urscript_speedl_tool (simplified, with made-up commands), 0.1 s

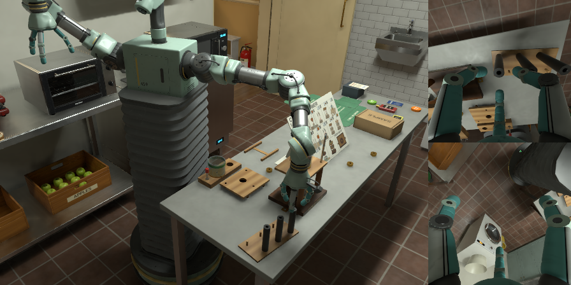R -613 395 1328, 0 100 0, 92 0 -38, 142, tips 0 -82 147, 71 41 147, -71 41 147. L 282 854 1017, 0 100 0, -38 0 -92, 52, tips 0 34 147, 29 -17 147, -30 -17 147. Base. Camera 1001, 0 51 86, 100 1 0

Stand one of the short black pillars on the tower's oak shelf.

right: speedl(in_tool([-0.005, -0.002, 0.002, 0.00, 0.00, 0.00]), a=5)
right: rq_move(0)
right: set_thumb([0.000, 0.000, 0.000])
right: set_index([0.000, 0.000, 0.000])
right: set_middle([0.000, 0.000, 0.000])
left: speedl(in_tool([-0.001, 0.000, 0.004, 0.00, 0.00, 0.00]), a=5)
left: rq_move(161)
left: set_thumb([0.000, 0.000, 0.000])
left: set_index([0.000, 0.000, 0.000])
left: set_middle([0.000, 0.000, 0.000])
set_base([0.000, 0.000, 0.00])
